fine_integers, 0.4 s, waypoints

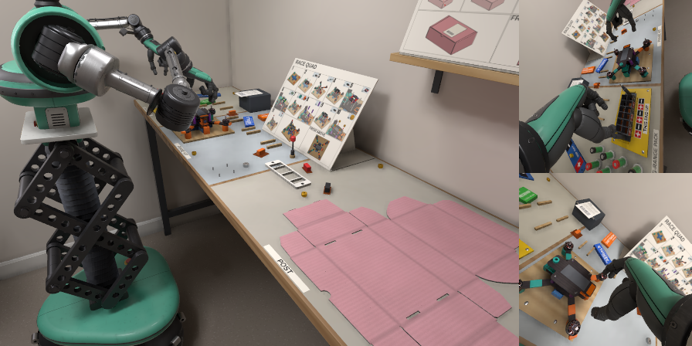R 439 3 137, 1 1 -100, 99 14 1, 71, tips 15 4 124, 24 89 125, 6 90 125, -10 40 66, -21 39 59. L 382 355 184, 0 -1 -100, -63 77 0, 21, tips 15 -22 125, 15 -72 125, 6 -43 74, -10 -40 66, -22 -39 60. Base. Camera 41 -1194 494, 42 78 -47, 88 -47 -1
43852,296,13669,-20600,-23667,-208,7085,1487,369,12442,2385,8920,12529,632,8987,12530,-1029,3978,6636,-2134,3923,5931,38230,35488,18422,10566,-29577,85,2115,1501,-2156,12462,1490,-7205,12548,604,-4337,7392,-1016,-3983,6587,-2161,-3863,5995,0,0,0

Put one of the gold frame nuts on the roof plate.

41535,-14458,15591,-17004,-26391,-168,7051,1481,399,12443,2392,8982,12576,622,9032,12531,-1034,3986,6634,-2106,3915,5935,38203,35409,18467,10567,-29586,59,2145,1493,-2127,12464,1480,-7171,12543,589,-4370,7352,-1021,-3983,6578,-2141,-3862,6001,-7,-4,-1
